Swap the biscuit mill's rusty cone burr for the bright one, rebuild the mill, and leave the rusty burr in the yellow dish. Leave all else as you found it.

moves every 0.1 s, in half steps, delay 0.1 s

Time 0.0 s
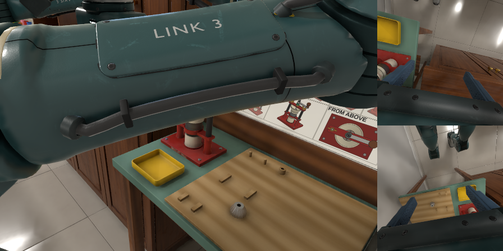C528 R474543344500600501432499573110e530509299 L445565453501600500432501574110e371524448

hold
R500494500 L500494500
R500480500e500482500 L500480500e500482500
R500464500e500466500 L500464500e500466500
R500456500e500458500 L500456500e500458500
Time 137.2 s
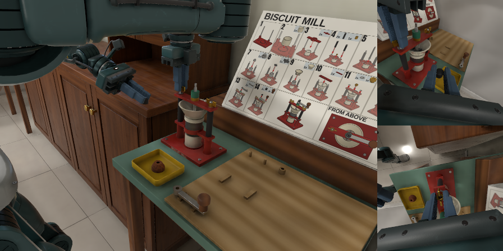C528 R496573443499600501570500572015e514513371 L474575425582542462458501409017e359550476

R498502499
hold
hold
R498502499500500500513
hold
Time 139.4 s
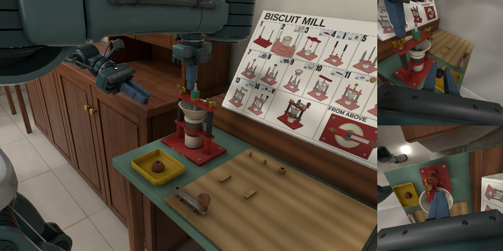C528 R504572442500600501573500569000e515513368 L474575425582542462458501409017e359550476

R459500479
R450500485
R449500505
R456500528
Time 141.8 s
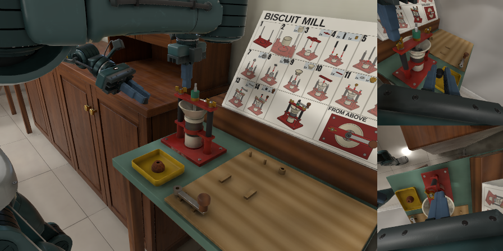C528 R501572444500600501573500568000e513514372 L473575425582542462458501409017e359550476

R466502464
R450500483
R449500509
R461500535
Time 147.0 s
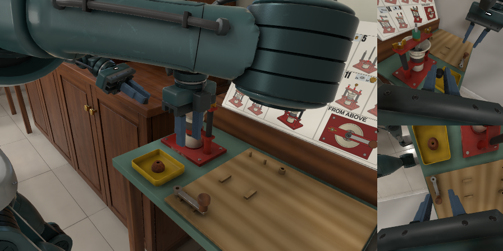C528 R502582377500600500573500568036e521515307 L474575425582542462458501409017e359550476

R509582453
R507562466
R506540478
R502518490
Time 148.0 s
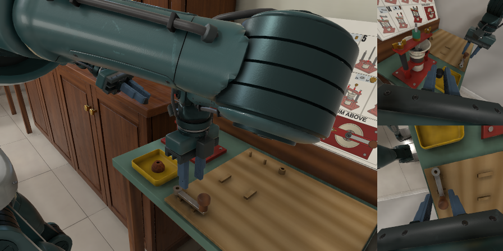C528 R504599368500600500573499568036e517518299 L474575425582542462458501409017e359550476

R501550498
R499554497500498500500
R499546497
R501534498
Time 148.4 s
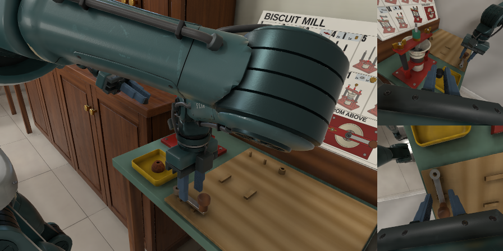C528 R504609367500600500573500569036e518522302 L474575425582542462458501409017e359550476

R500518500
hold
hold
R500500500500500500464
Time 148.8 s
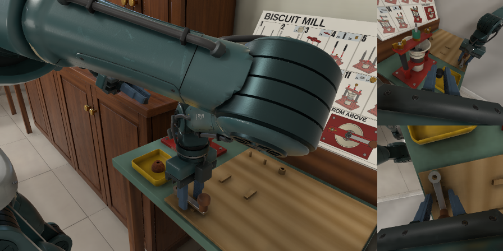C528 R504613367500600500573500569036e518523303 L474575425582542462458501409017e359550476

hold
hold
hold
hold
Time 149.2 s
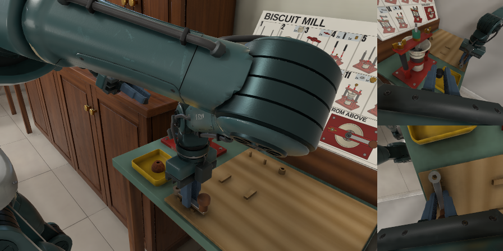C528 R504613367500600500573500569014e518523303 L474575425582542462458501409017e359550476

hold
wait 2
R502480501
R508462506
R530452521
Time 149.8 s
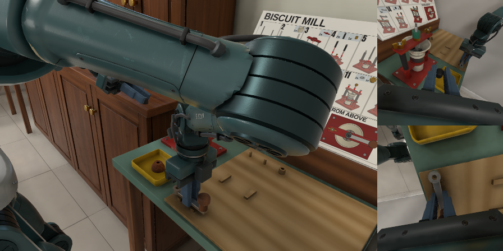C528 R504612367500600500572500569013e518523303 L474575425582542462458501409017e359550476

R549448536500502500500e510478516
R554438545500506500500
R550424548500510500500
R537412544500516500500
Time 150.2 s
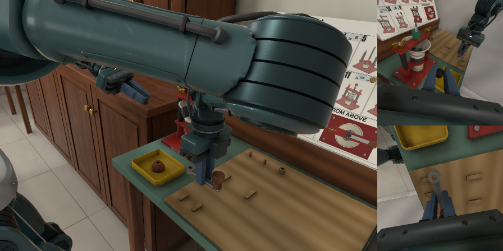C528 R513600374500600501574499567013e519519305 L474575425582542462458501409017e359550476

R523406540500522500500 L502498501
R514402540500524500500 L511488510
R508404544500524500500 L526472521
R500414557500524500500 L541454535
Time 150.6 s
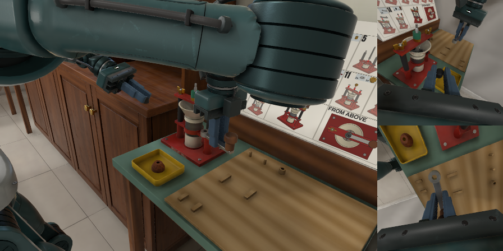C528 R518580383500600501583500556013e521514309 L475574426583542462458501409017e360550477

R491424571500526500500e517474568 L554440545
R481440582500524500500e513474581 L560436551
R475454590500522500500e508478595 L557438547
R471464595500522500500 L543452536
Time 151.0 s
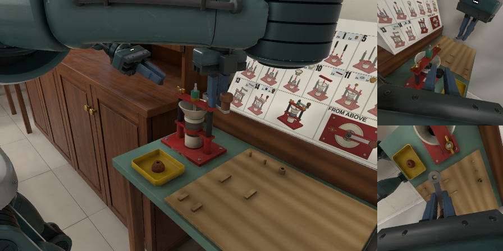C528 R516563397500600501592500540013e524508323 L485562435582542462458501409017e369540481

R470470592501522498500 L528468524
R473486576501516498500 L514484513
R481504555501512498500
R490522531
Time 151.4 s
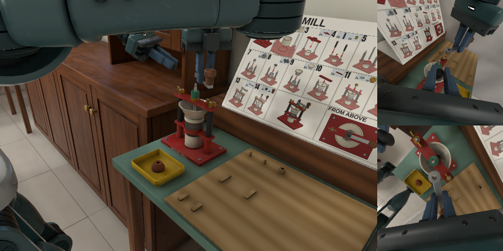C528 R510557416500600500597500526013e524506343 L492554441583542462458501409017e375535483

R497530512502502501500
R502520501
hold
R500500500
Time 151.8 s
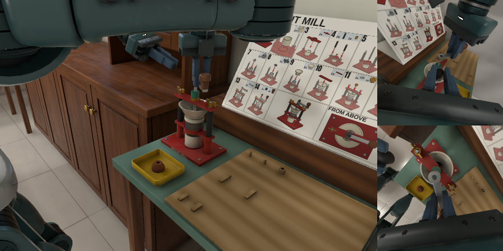C528 R509562421499600501597500522013e523508347 L492554441583542462458501409017e375535483

hold
R498502499 L500498500
R499508497
R499514497
R501518498
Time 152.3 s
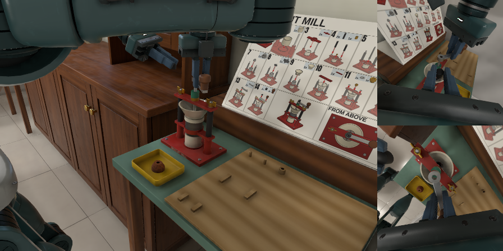C528 R509562420499600501597500523013e523508347 L492554441583542462458501409017e375535483

R500520500
R500520500
R500518500
R500518500
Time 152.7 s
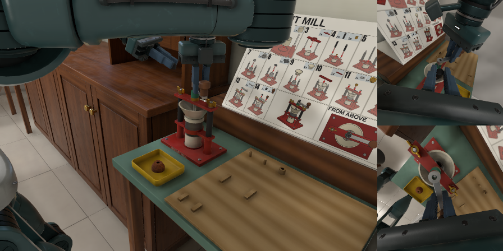C528 R509566420499600501597500523013e523510347 L492554441583542462458501409017e375535483

R500516500501500498500
R500510500
hold
hold
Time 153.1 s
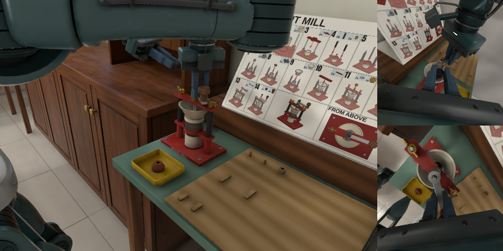C528 R509570420500600501597500522013e523511347 L492554441583542462458501409017e375535483

L515504492
L532508484
L554510475e558502485
L566512467
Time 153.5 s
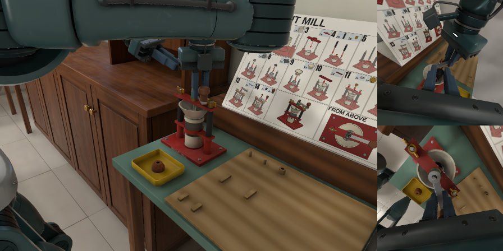C528 R509570420500600501597500522013e523512347 L495555439583542462458501409017e378536482

L558516470500500500500
L541524479
L522524491500500500500
L508522497
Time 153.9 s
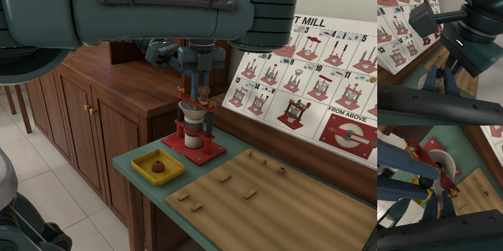C528 R509570420500600501597500522013e523511347 L507559433582542462458500409017e391538477

L500520500
L499516502
hold
L499504502
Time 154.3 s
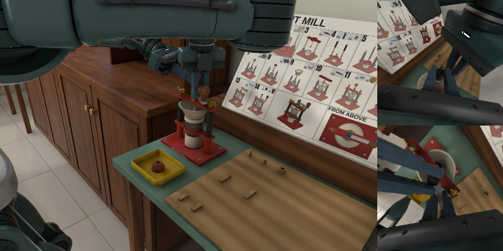C528 R509570420500600501597500522013e523511347 L508563432582542462458500409017e391540476

hold
hold
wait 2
L500506500
L500514500
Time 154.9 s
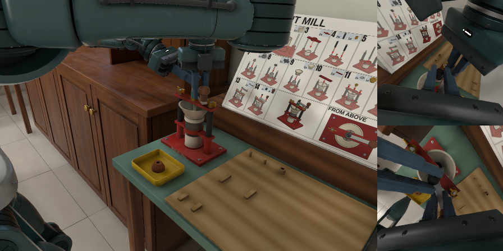C528 R509570420500600501597500522013e523511347 L508563432582542462458500409017e391540476

L502518501
L499518502
R500502500505500503500 L499518502
R500504500510500502500
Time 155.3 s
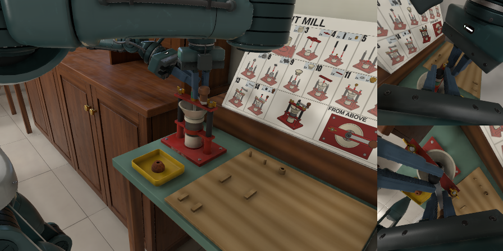C528 R509570420500600502598499522013e523511347 L508564432583541462458501409017e391541476

R500504500512498503500 L501510503
R499504502512498503500 L501502503
R500504500 L501498503
L499494502
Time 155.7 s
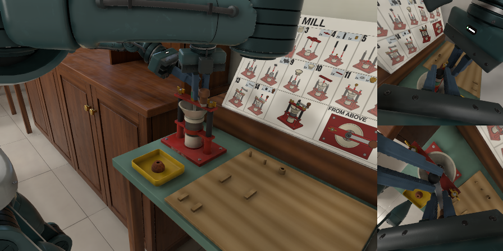C528 R509570420498600510598500522013e524513343 L508564432582542462457501410017e391541476

hold
hold
hold
R501498498490500498500 L499498502
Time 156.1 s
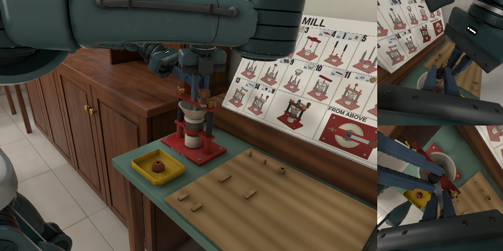C528 R509570421498599510597500523013e524513342 L508564432582542462458501409017e391541476

R501494498480500495500 L499502502500500500525
R500494500484500497500
hold
L501500498
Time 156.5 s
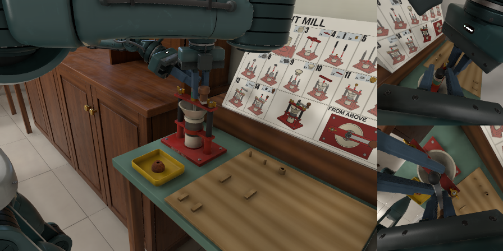C528 R509570420500600501597500523013e523511347 L508564433582542462458501409027e391541476

hold
R500500500
L497498501
L485492508
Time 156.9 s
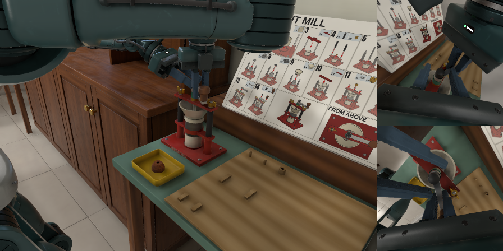C528 R509570420500600501597500523013e523511347 L508564432582542462458501409042e391541476

L468482516
R502500501500494500500 L443470526
R505500503500484500500 L425460533500500500540e425474533
R509500504500474500500 L411462529500500500540e412470532
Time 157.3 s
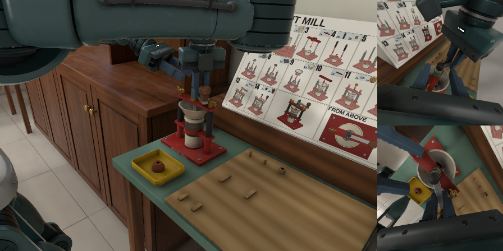C528 R509570420500600501597500524013e523511347 L501561436582542462458501409042e384539479

R512500503500468500500 L403468523500500500540
R514500504500464500500 L398472518497500501536
R514500507498462499500 L399474517
R512500508498462499500 L402474516
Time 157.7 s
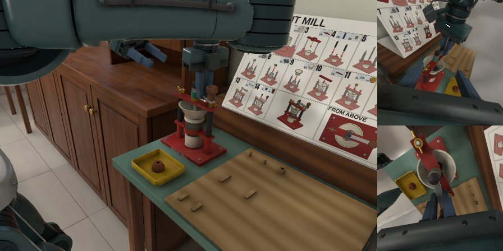C528 R512570421500600501587500549013e523512347 L478552442583542463458501409077e363533484

R512500508500466500500 L410478513
R508500506500474500500 L431482510
R505500504500484500500 L457488506
R504500502500492500500 L479494501
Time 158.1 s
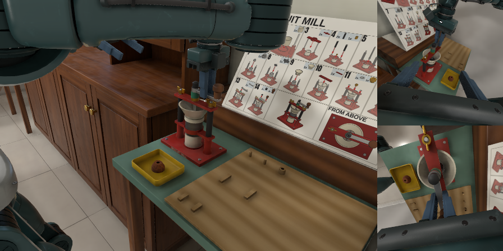C528 R514570423500600501574500567013e523512349 L461548445583542463458501409090e343527483

L494500499
hold
hold
R500500500500500500527
hold
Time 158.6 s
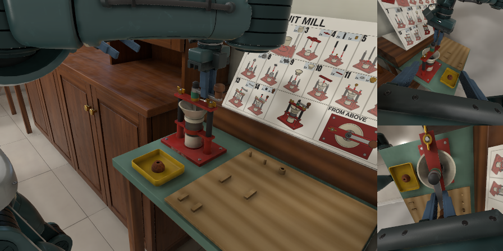C528 R514570423500600501572500569013e523512349 L459547445582542462458500409090e341527482

hold
hold
hold
hold
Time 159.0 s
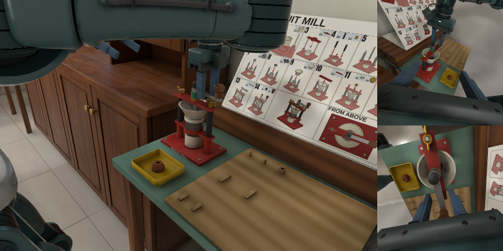C528 R514570423500600501572500569040e523512349 L459547445582542462458500409090e341527482

R500498500
R500484500
R500466500e501478498
R501444498
R496430494500500500540
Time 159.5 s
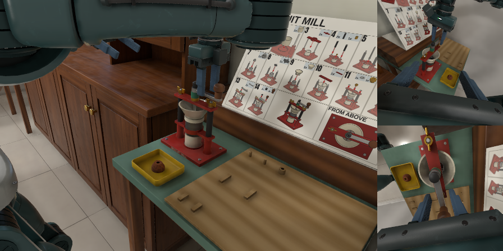C528 R514566423499600501572500569040e523510349 L459547445582542462458500409090e341526482

R487436476500500500540
R478448458500502500540
R469460443500502500536
R465470437
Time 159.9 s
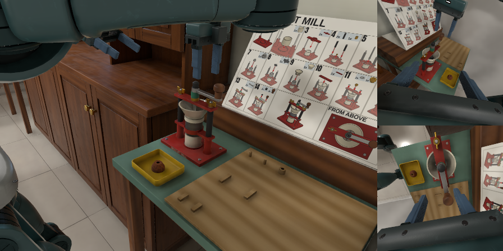C528 R512554419500600501572499569058e523504344 L459548445582542462458500409090e341526482

R473480450
R484488468497502501500
R492494485
hold
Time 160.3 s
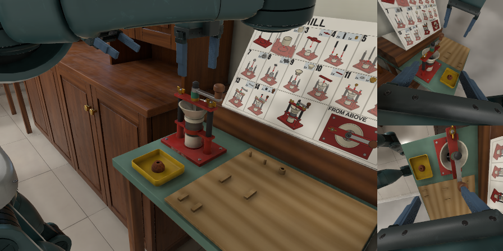C528 R506548407500600501573499568090e524502335 L459547445582542462458500409090e341526482

hold
hold
hold
hold
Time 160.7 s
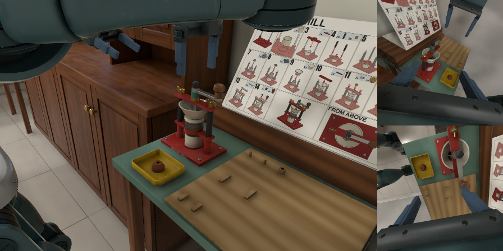C528 R506548407500600500573500568090e524502335 L459547445582542462458500409090e341526482

hold
hold
hold
hold
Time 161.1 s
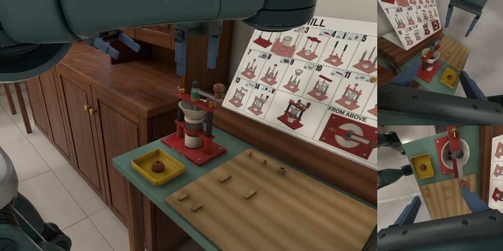C528 R506548407500600500573500568090e524502335 L459547445582542462458500409090e341526482

done
